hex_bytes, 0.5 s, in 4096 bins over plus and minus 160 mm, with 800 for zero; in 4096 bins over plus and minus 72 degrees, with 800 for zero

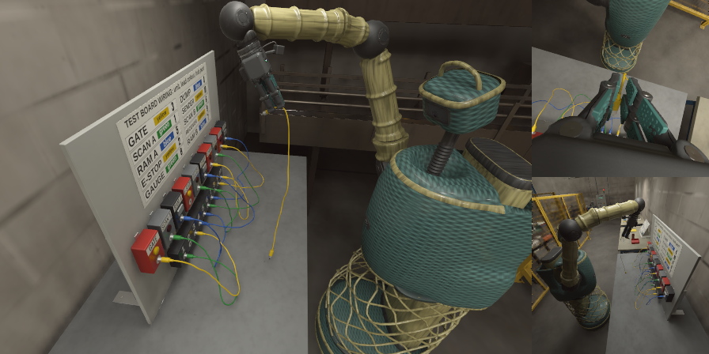R 33 268 750, 46 89 -5, -12 0 -99, 12. Base. Camera 831, 1 58 81, 100 -2 0

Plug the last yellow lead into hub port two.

7F77F9804800800800F0F800800800
